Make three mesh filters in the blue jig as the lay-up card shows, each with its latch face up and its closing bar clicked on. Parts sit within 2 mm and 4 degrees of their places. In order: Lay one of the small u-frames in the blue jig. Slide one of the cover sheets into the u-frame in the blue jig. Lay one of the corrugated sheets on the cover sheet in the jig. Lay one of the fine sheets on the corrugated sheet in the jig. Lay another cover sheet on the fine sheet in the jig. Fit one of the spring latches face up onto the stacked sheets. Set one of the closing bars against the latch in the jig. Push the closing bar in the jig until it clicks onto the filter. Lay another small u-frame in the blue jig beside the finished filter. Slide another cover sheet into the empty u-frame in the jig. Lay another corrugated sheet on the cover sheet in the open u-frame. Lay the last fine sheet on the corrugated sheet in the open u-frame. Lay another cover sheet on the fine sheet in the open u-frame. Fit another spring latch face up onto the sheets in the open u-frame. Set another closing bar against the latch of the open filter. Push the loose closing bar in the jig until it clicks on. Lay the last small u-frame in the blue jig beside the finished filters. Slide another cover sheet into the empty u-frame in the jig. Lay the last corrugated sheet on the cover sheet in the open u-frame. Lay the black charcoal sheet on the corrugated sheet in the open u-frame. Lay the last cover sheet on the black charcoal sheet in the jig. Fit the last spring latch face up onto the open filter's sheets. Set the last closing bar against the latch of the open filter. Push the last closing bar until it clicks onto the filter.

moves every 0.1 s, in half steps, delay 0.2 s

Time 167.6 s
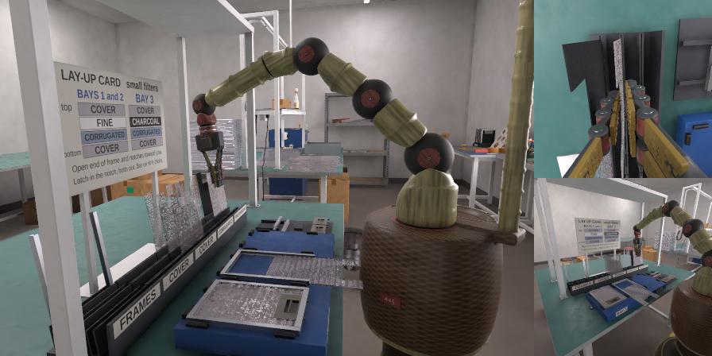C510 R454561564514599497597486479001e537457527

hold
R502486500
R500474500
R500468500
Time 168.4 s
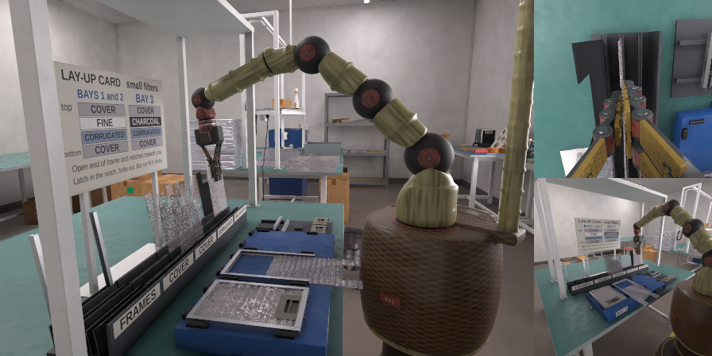C510 R453553565514599497597486479000e538456527

R498442500
R508434497502500502500
R527436494501500508500
R558450488502500514500
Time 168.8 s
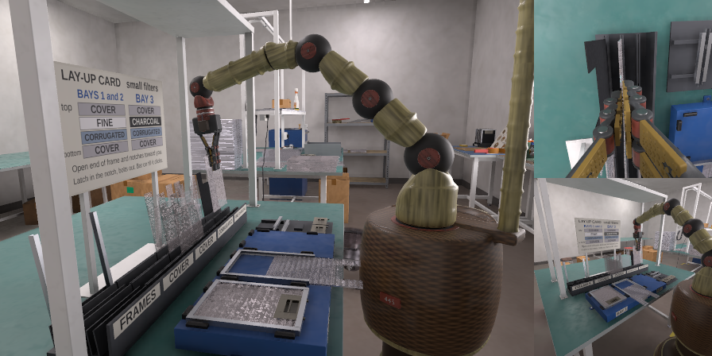C510 R453541565512599498597488479000e539453526

R587472484505500521500
R604486477506500525500
R609488472506500527500e625416458
R600492454504500525500e618430453
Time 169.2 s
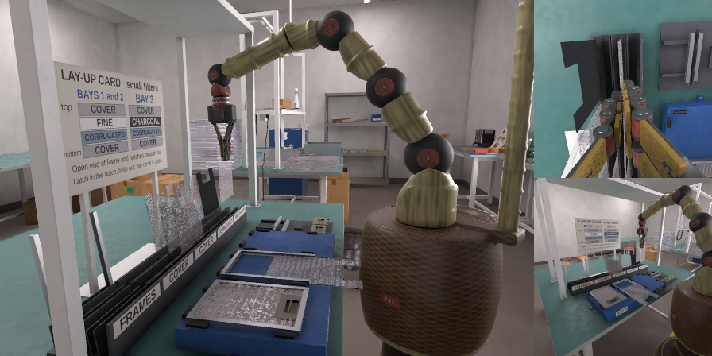C510 R471536560495600501598505479000e561435519

R580496425503500521500e605448445
R556502393504500517500e589464442
R532500375502500512500e568476447
R519500371501500510500e553484457
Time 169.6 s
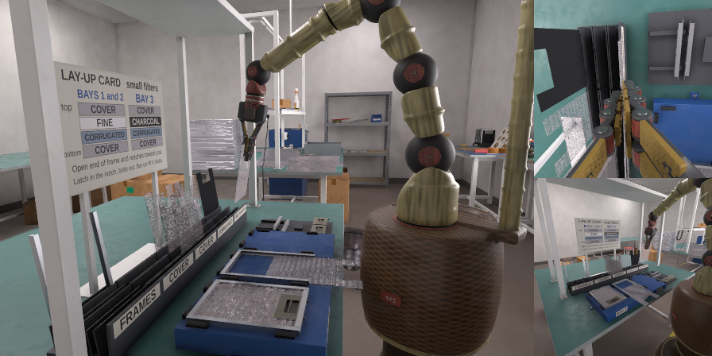C510 R486536542480598505596521480000e586423506

R515502371499500508500e546490464
R515502371499500510500e545492468
R517500369500500512500e543492472
R523502372500500512500e542492478
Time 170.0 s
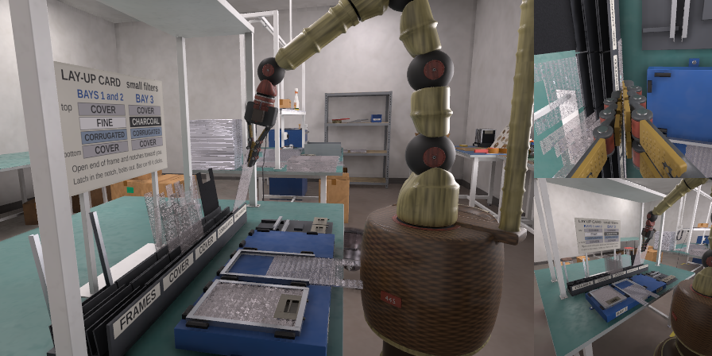C510 R488537515473596507594528480000e597420497

R529506373502500514500e543496482
R538512378503500519500e546498489
R547516386505500521500e545498495
R554518397507502523500e540502500
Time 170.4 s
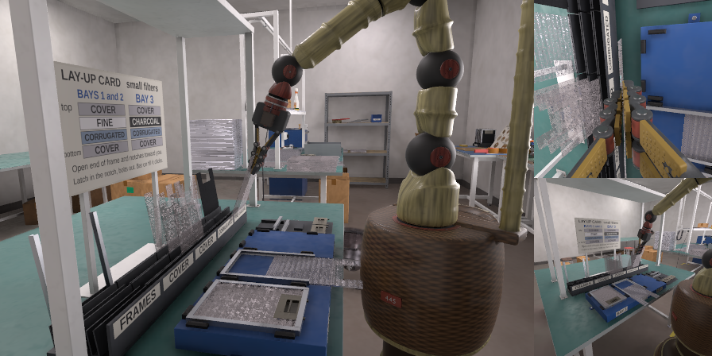C510 R494539489461591511589541481000e607419493

R560520408507502523500
R563524418509504524500
R565526427508504525500
R567530431508502527500
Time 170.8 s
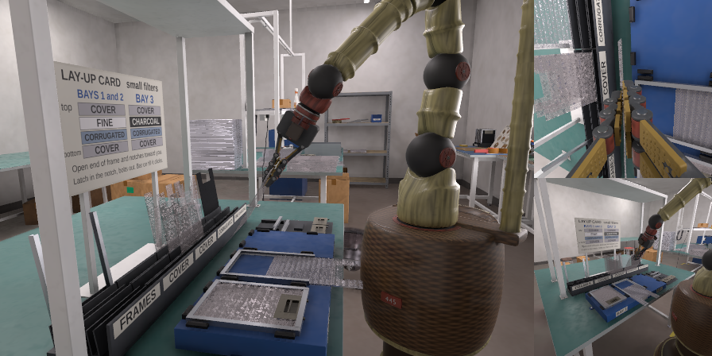C510 R505544471448583518581555482000e615420494

R570530435508502529500
R571532442508502529500
R573536444506500529500
R576542451506498529500
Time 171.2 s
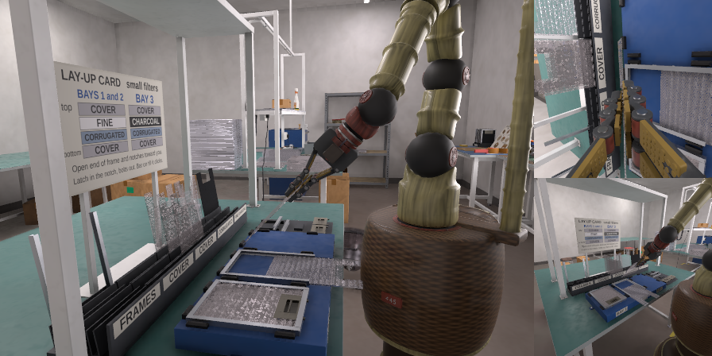C510 R522551455429566525565575486000e613424491

R581546455506498529500
R585550460506498531500
R588554464505496533500
R594558467503494533500
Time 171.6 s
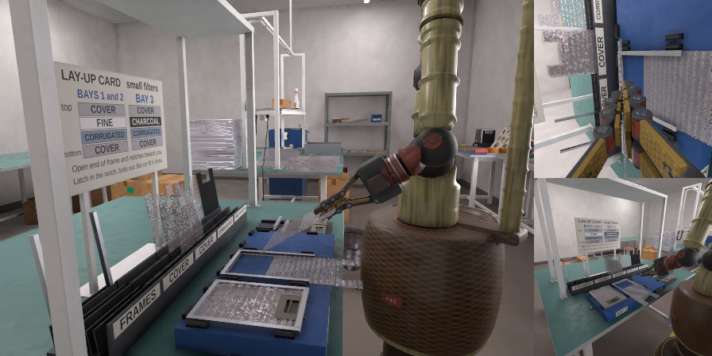C510 R539562445415547526546588491000e608431472

R598560468503494535500
R595562472505496535500
R580560475506498531500
R563558483504500527500
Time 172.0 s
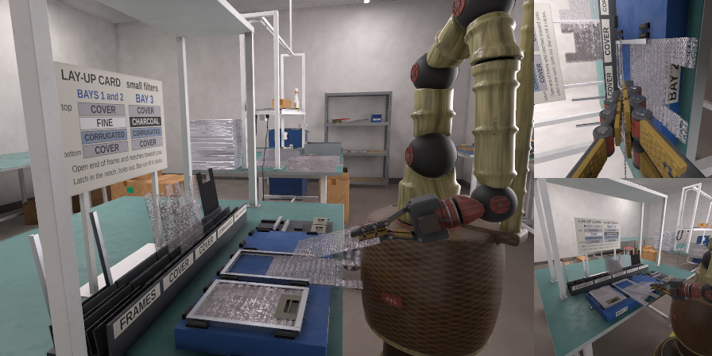C510 R560575438405522522522598496000e621452440

R546554489503504523500
R533550493503508519500
R521542495504510515500
R512532498503508510500
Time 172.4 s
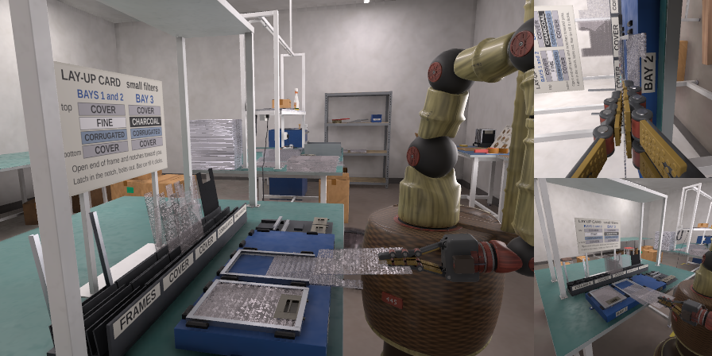C510 R569586434403506525505600499000e634475422

R506516501
Re490516543
R499498504500500500500
hold
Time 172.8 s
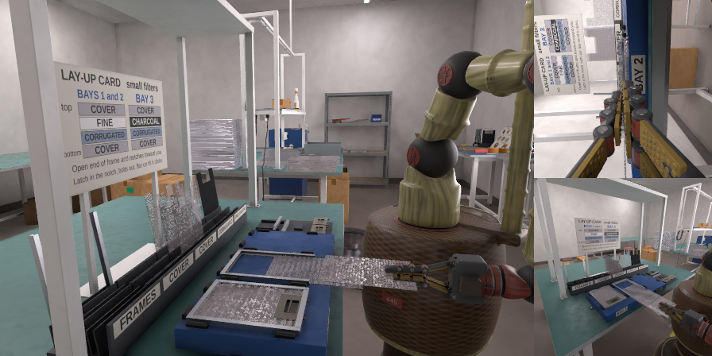C510 R570589434404502528502600500000e635483419

hold
hold
hold
R499498504
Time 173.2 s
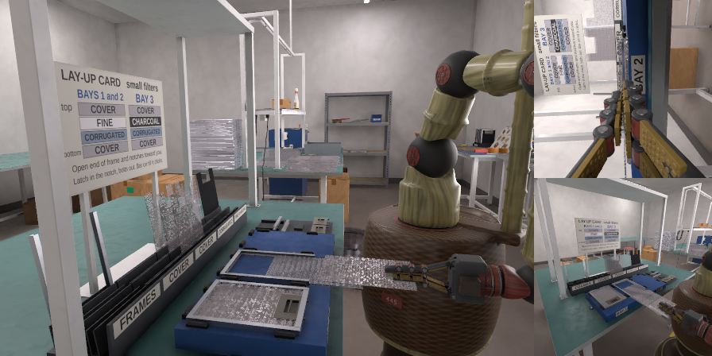C510 R570589434404502528502600500000e635483419

R497498504
R497498504
hold
hold
R495502505
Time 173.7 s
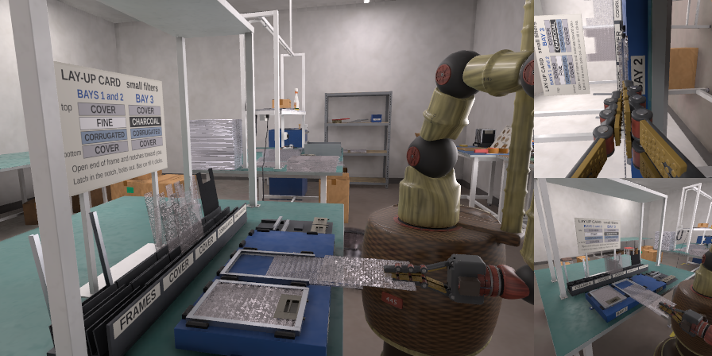C510 R569590434404502528502600500000e635483419

R489506506500498500500
R485506506
R485502506
R485498506
R485498506
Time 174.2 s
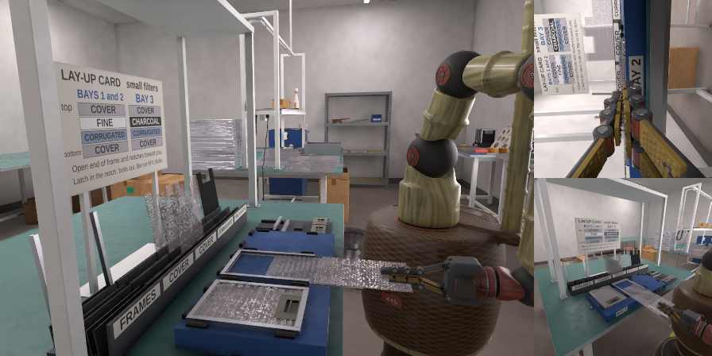C510 R567591435404502527502600500000e633485418

R486498502
R488498498
R486496500
R483496506500498500500
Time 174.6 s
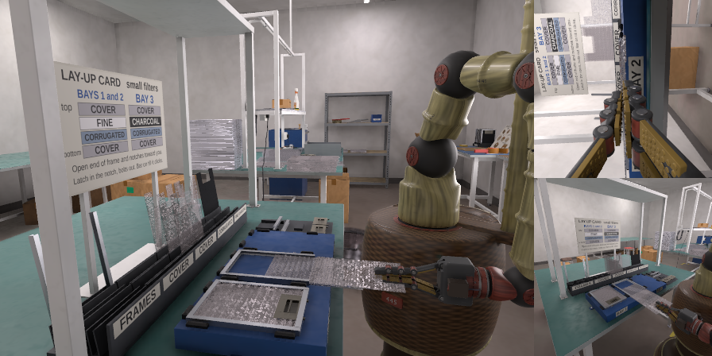C510 R564591435404502527502600500000e630485417

R478498513500494500500
R473498518500492500500
R462500523500492502500
R456500524500494502500
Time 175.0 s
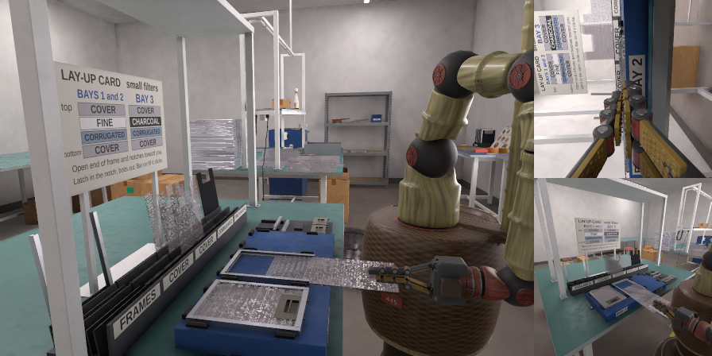C510 R559591437403501524501600500000e627485418

R452500521500496502500
R453498515
R458498512500498500500
R464498511
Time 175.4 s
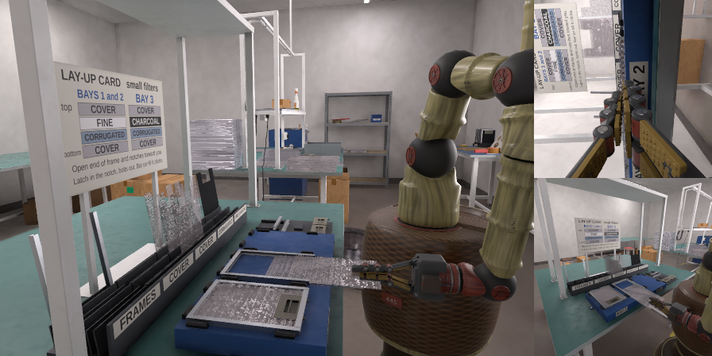C510 R549592441402500521500600500000e617487417

R473498508
R481498505500500500500
hold
hold
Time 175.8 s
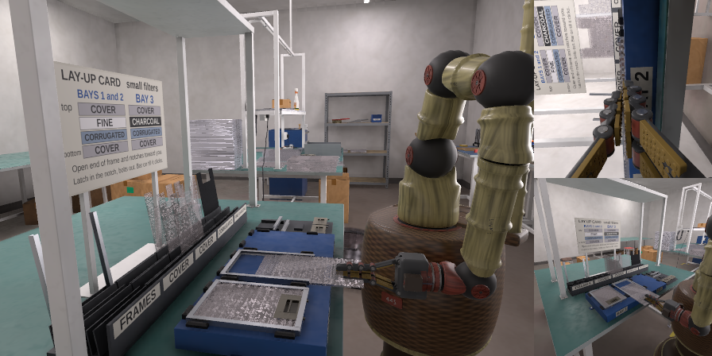C510 R543592442402500520500600500000e610488418

hold
R504494503
R508492501
R510494501
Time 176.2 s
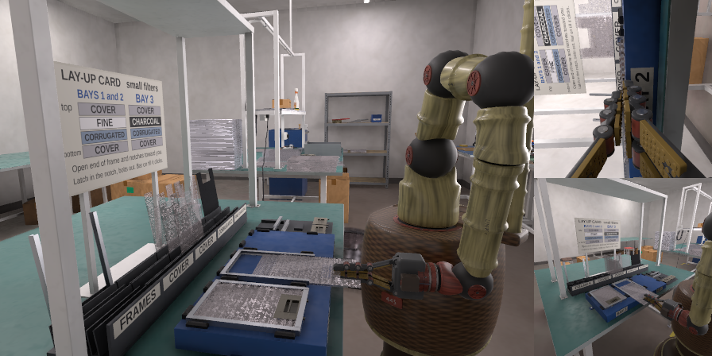C510 R543591442402500520500600500000e610487418

R506496501500500500510
hold
hold
hold
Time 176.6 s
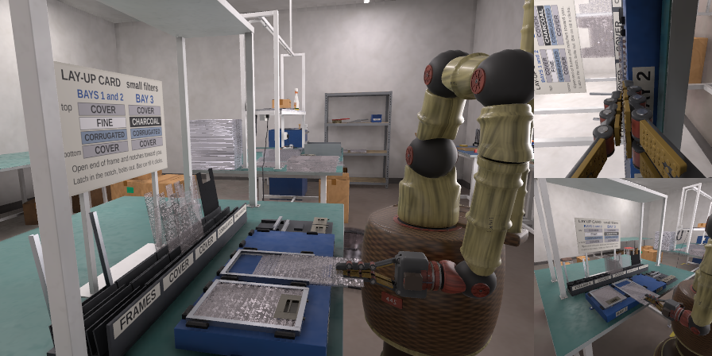C510 R544591442402500520500600500000e612487418

hold
hold
hold
hold
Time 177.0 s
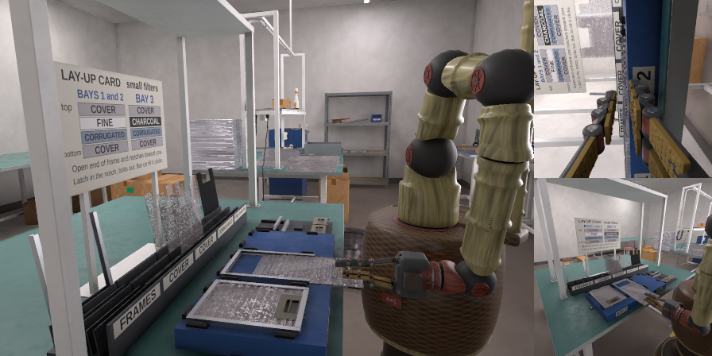C510 R544591442402500520500600500016e612487418

R518498499
R539498496
R562496489
R572490488498500498500
R566462489498502488500
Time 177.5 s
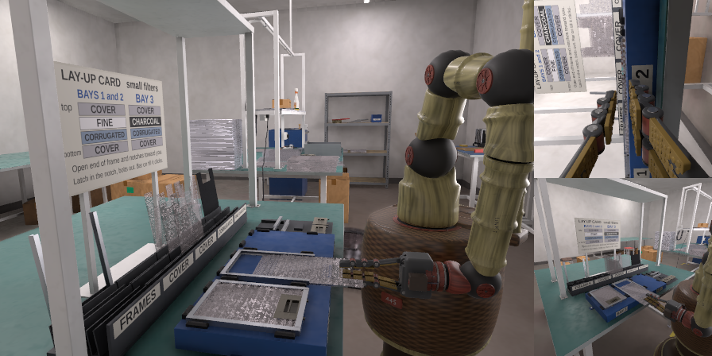C510 R552591441402500520500600500016e620487418

R545428495495502477500
R504402503493504467500
R463394515492504458503
R432412524494506459500
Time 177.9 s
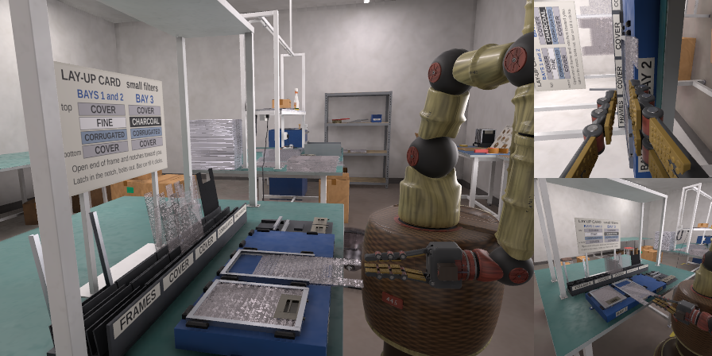C510 R561579439403515520515599497016e626463432

R417438530495506465500
R411454529497506467504
R411456527497506467500
R411456529496504469500
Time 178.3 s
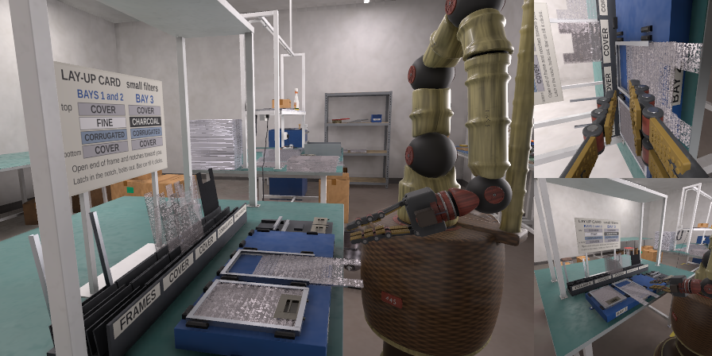C510 R544565444413543523543590492020e610436465

R411458529496504469500
R411458529496504469500
R407456529495504467503
R404456534495504465500
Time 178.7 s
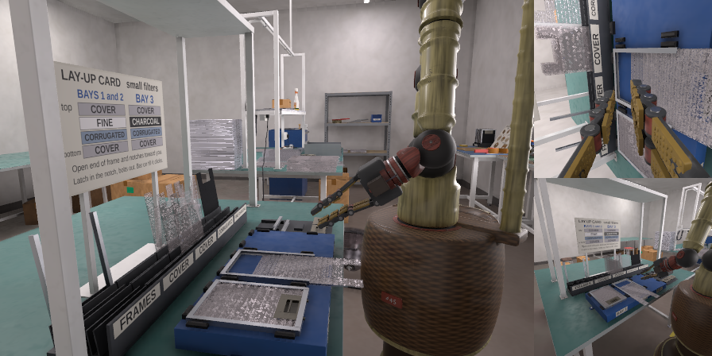C510 R528558449425561524561579488020e609427485

R401456538493502465500
R403456540491502466500
R407458541491500468500
R411462544490498470500
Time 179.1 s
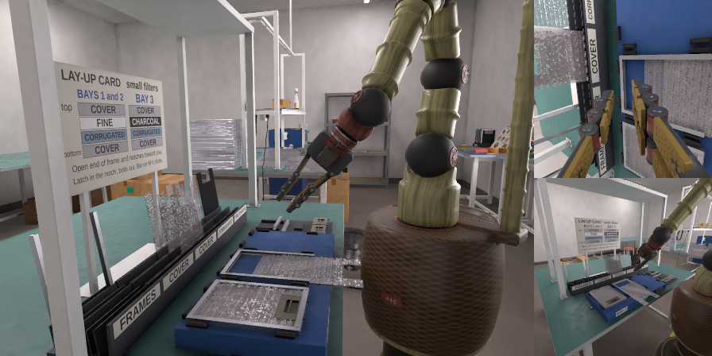C510 R506548458447582521581557482023e607422488

R410464545489498468500
R410464547487498468500
R401468552485496463500
R393474555485496461500
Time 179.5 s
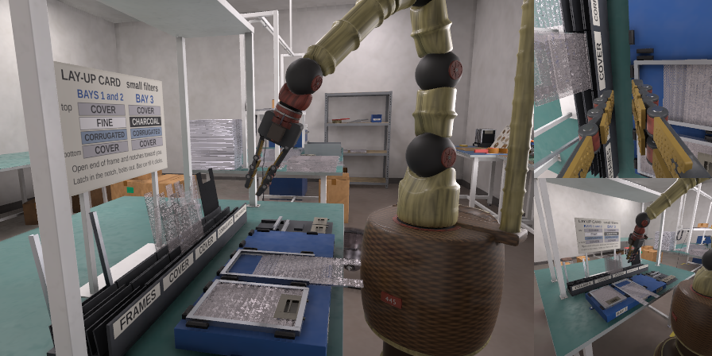C510 R486541467469594513592533479023e594421487

R389484554485496461500
R392494549489498464500
R403504542491498468500
R418510533494498473500
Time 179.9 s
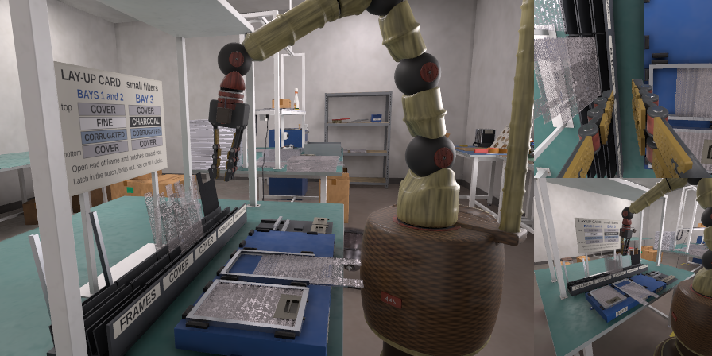C510 R466537477494600502597507479023e564431488

R440510522497500481500
R462506513500500488500
R483500506
R498500502
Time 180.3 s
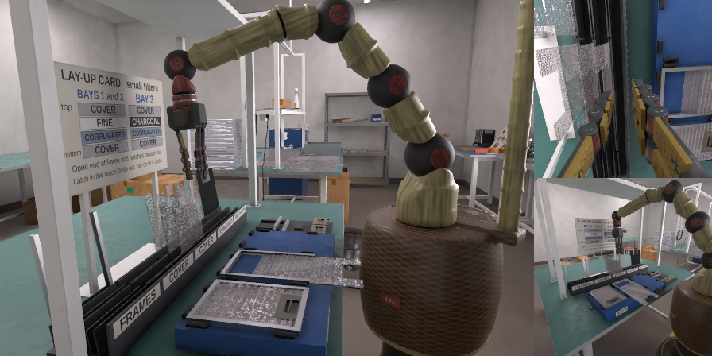C510 R449540484512599497597487479023e542444491

hold
R504498499500500500500
hold
hold
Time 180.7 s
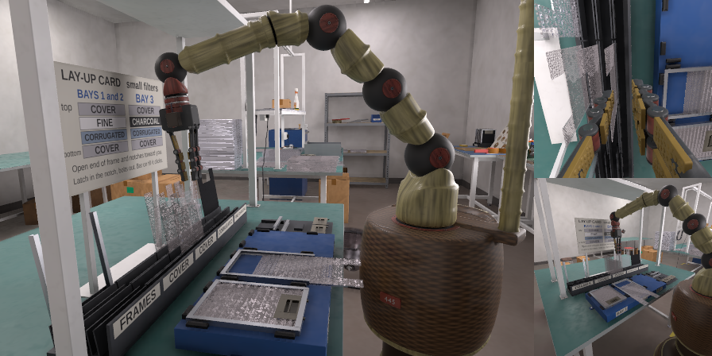C510 R448540485514599497597486479023e541445491

hold
R504496501
hold
R506494499
hold
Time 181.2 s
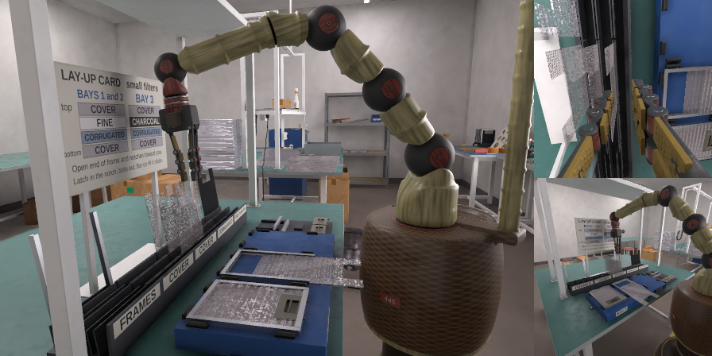C510 R448540485514599497597486479023e541445491

hold
hold
R498512498
R495528495
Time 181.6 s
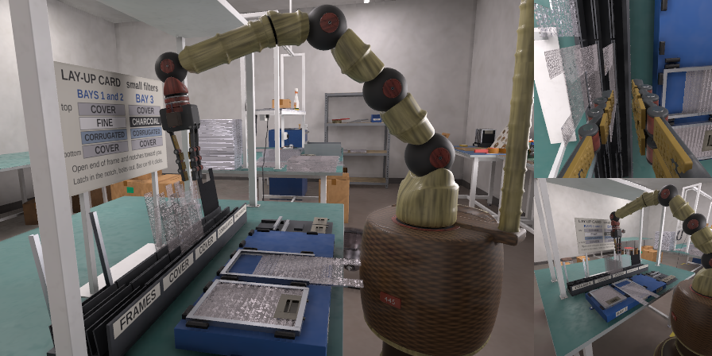C510 R448540484514599497597486479023e541445491

R491548493
R489558492
R493564493
R499558496500500502477
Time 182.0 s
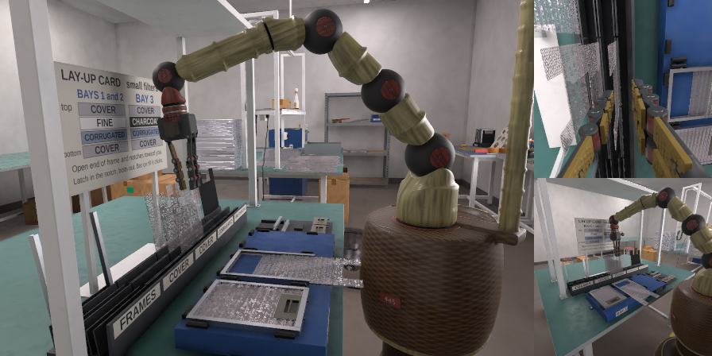C510 R445551483514599497597485479023e537449490

R504546499
R506528499
R506512499
hold
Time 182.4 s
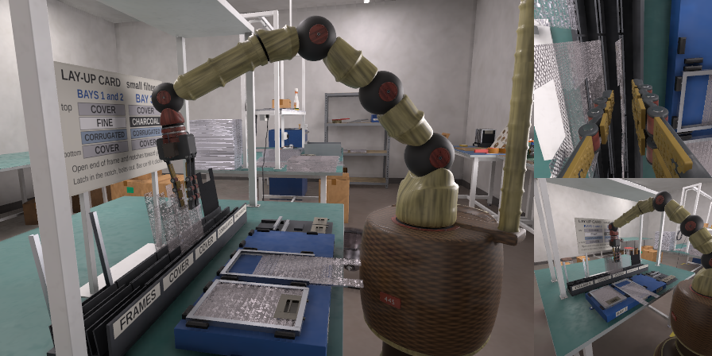C510 R445560483514599497597486479019e534452490

hold
hold
hold
hold
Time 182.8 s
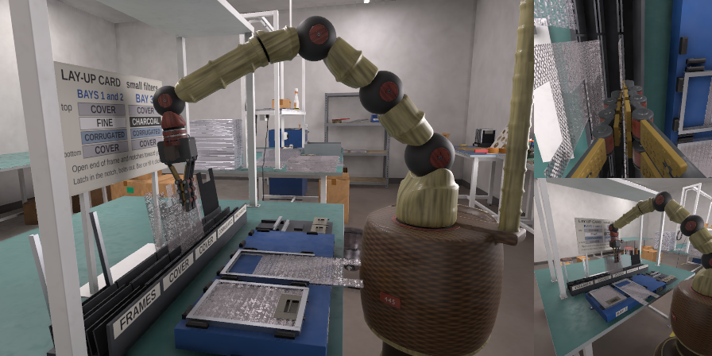C510 R446561482513599497597486479001e535452490

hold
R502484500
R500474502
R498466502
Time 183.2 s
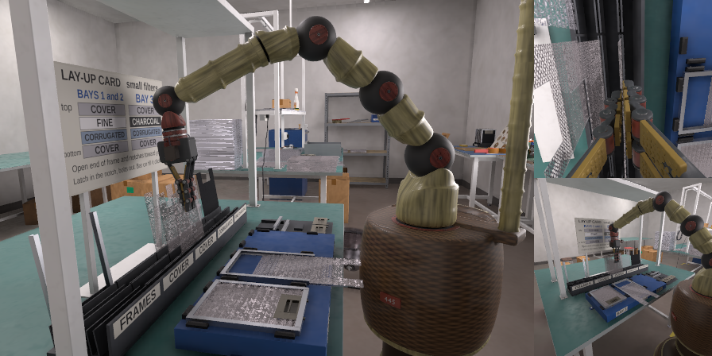C510 R446560482514599497597486479000e535452490

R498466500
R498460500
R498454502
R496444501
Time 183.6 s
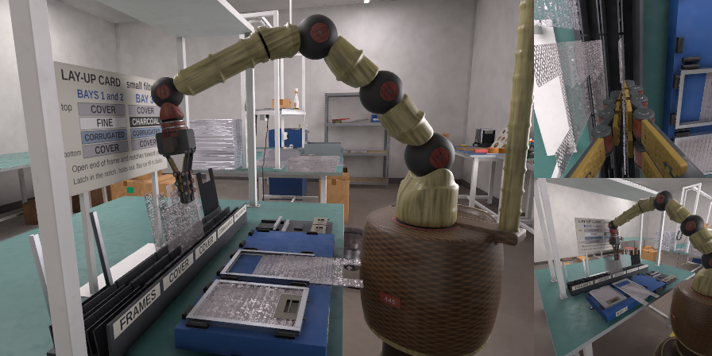C510 R445554483513599497597486479003e536451490

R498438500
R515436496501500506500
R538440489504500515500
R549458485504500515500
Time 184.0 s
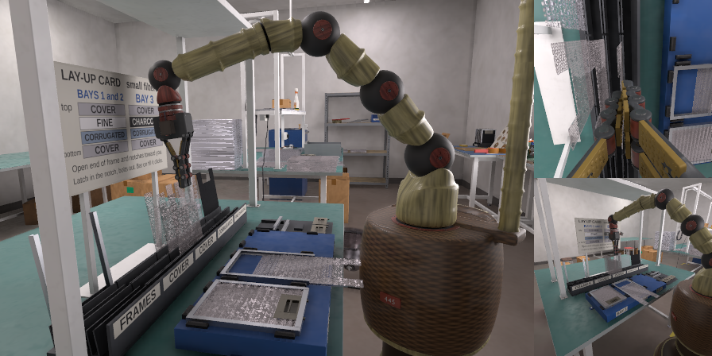C510 R444542483512599497597488479000e539447490

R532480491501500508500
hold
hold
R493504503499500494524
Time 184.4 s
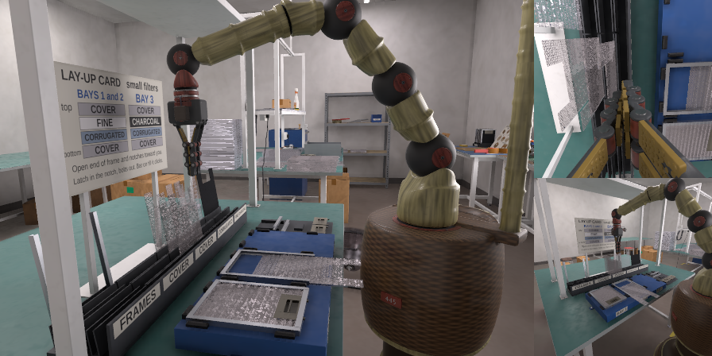C510 R450537481505600499598495479000e549440489

R493504505497500490500
R489510506498500488500
R489512506497500490500
R493506503
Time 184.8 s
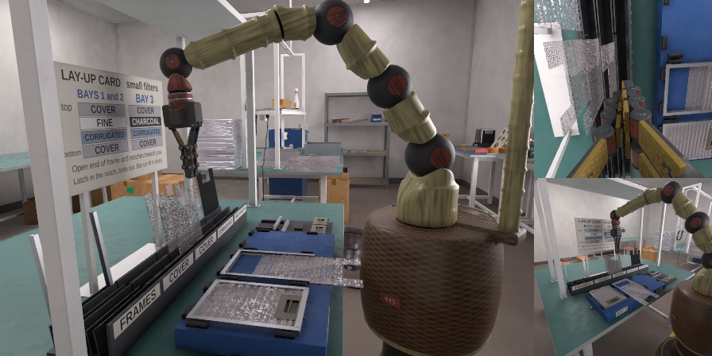C510 R448540482512599497597487479000e543444490

hold
hold
hold
hold
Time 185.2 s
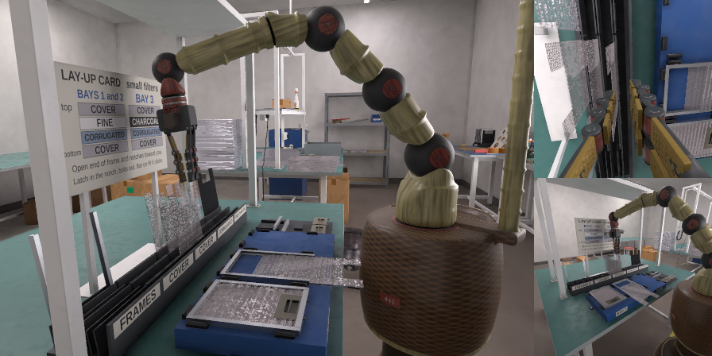C510 R447540482514599497597486479024e541446490

hold
hold
R500510498
R494526497
